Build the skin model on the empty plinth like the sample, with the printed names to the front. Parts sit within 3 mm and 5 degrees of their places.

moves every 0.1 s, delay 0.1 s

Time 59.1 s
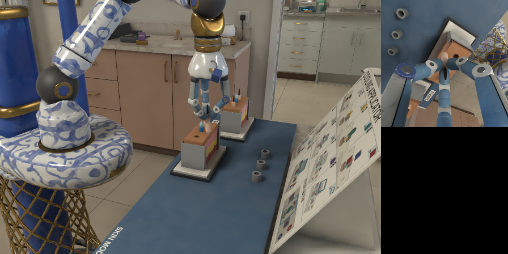C524 R507570441501600500408501538007t500489646i511506646m490505646e457500506

R492503503
hold
hold
hold
R501503500500500502500
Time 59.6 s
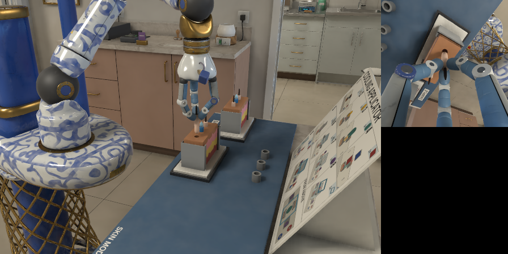C524 R502571443500600500408500538007t500489646i511506646m490505646e454499508

R501506500500500503500
R501509500
R500509500
R499511500
R500513500
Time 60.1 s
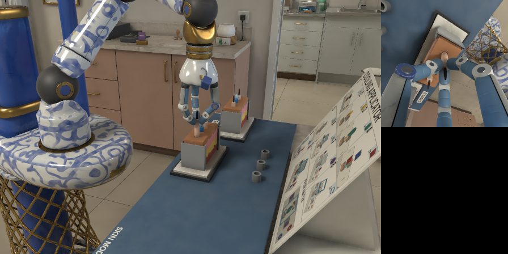C524 R502574443497600500408497538007t500489646i511506646m490505646e456501508

R500513500
R499513499
R499512500
R500509500
R500505500
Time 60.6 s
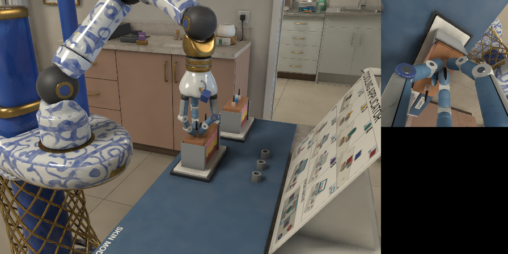C524 R502581443497600500407497538007t500489646i511506646m490505646e458502508

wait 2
Rt500504498i495497497m505497497
R500499500t500499500i499500500m501500500
Ri501500500m499500500
R500500500t500498500i501501500m499501500
Rt500498500i502501500m498501500
Rt500497500i502501500m498502500
Rt500495500i504502500m496503500
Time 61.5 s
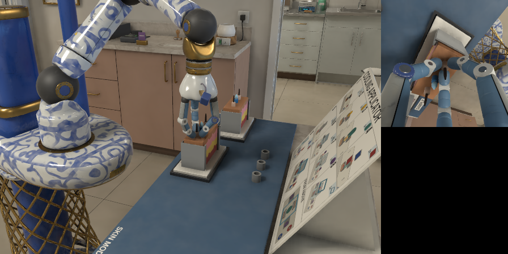C524 R502582443497600500407498538011t500487646i512507646m488506646e459502508

hold
Rm497502500
hold
hold
hold
hold
